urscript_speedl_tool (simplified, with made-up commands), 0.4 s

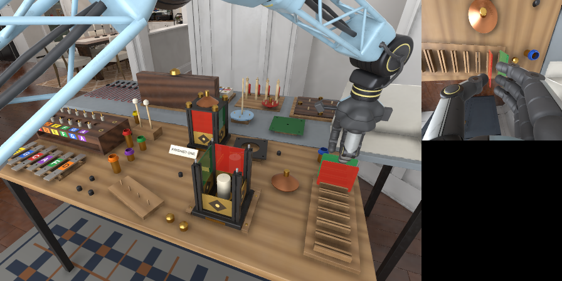R 365 387 533, 4 99 10, 41 -11 90, 13, tips 0 -19 176, 30 17 178, 0 17 178, -30 17 178. Base. Camera 541, -2 53 85, 100 4 0

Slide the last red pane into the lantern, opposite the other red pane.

speedl(in_tool([-0.002, -0.003, 0.028, 0.00, 0.00, 0.00]), a=5)
rq_move(233)
set_thumb([0.000, 0.000, 0.000])
set_index([0.000, 0.000, 0.000])
set_middle([0.000, 0.000, 0.000])
set_ring([0.000, 0.000, 0.000])
set_base([0.000, 0.000, 0.000])
